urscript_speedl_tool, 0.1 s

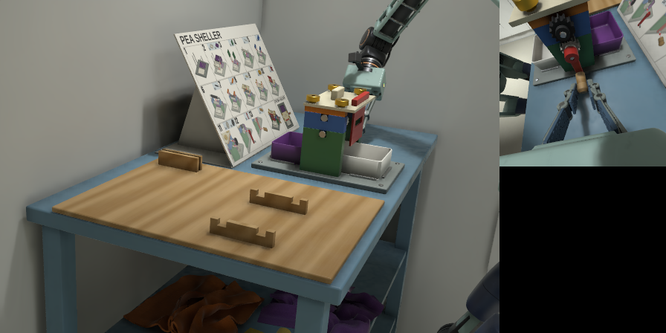R 264 359 1413, -26 71 -66, -92 1 38, 23. Base. Camera 1262, 2 31 95, 100 -6 0

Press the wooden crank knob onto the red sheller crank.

speedl(in_tool([0.012, 0.000, 0.012, 0.03, -0.01, -0.03]), a=5)
rq_move(255)
set_base([0.000, 0.000, 0.00])
